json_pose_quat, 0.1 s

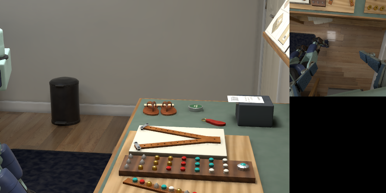R 80 -439 297, 0 0 -100, 0 -100 0, 138. Base. Camera 214 -1440 498, 20 94 -27, 98 -21 0
{"arm": {"position": [0.080, -0.439, 0.297], "rotation": [0.001, 1.000, 0.000, 0.001], "gripper": 0.138}, "base": [0.000, 0.000, 0.000]}

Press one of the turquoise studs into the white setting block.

{"arm": {"position": [0.081, -0.439, 0.297], "rotation": [0.000, 1.000, 0.000, 0.000]}, "base": [0.023, -0.024, 0.000]}
